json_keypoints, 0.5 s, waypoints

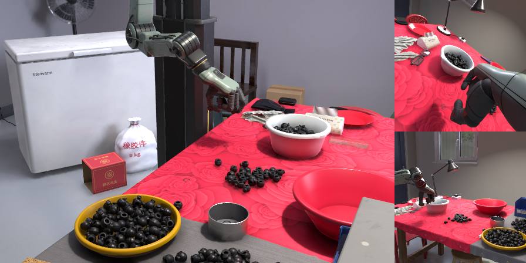R 113 370 120, -7 0 -100, -26 96 2, 18, tips 23 31 129, 23 82 130, 8 53 90, -13 48 80. Camera 1310 1167 619, -74 -57 -36, -61 79 0
{"arm": {"points": [121.8, 370.0, 240.0, 118.2, 351.8, 119.9, 108.3, 388.2, 120.6], "thumb": [22.6, 30.7, 128.6], "index": [23.0, 82.4, 130.1], "middle": [7.8, 52.7, 89.5], "ring": [-13.2, 48.2, 79.8]}}

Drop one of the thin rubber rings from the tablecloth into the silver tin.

{"arm": {"points": [120.9, 370.9, 148.2, 116.9, 352.6, 28.1, 108.0, 389.3, 28.8], "thumb": [22.6, 30.5, 128.6], "index": [23.0, 82.5, 130.2], "middle": [7.8, 53.3, 89.5], "ring": [-13.2, 48.3, 80.4]}}
